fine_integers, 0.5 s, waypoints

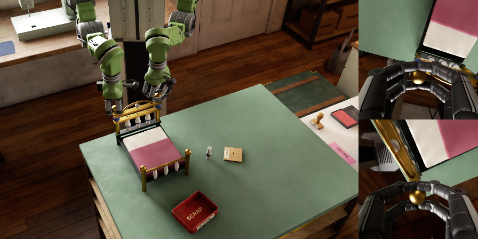R 449 -61 176, 0 0 -100, 100 2 0, 0, tips 19 -7 130, 18 4 130, -18 6 129, -18 -6 129. L 376 93 178, 0 0 -100, 65 -76 0, 0, tips 19 5 130, 18 -6 131, -18 -5 131, -18 6 131. Base. Camera 1484 97 1117, -72 5 -69, 4 100 3
44933,-6134,17594,-21991,-22399,20,0,1859,-660,13040,1842,388,13005,-1842,555,12897,-1842,-559,12854,37629,9277,17811,29433,10961,-42,0,1938,471,12994,1842,-577,13118,-1842,-496,13064,-1842,558,13110,0,0,0

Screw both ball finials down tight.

44999,-6168,17798,-21981,-22406,30,5291,1871,-3602,13097,1842,3600,13002,-1842,3441,13032,-1842,-3520,13010,37694,9249,17861,29421,10991,-39,5180,1877,3481,13133,1842,-3564,13081,-1842,-3594,13023,-1842,3576,13061,-3,4,1
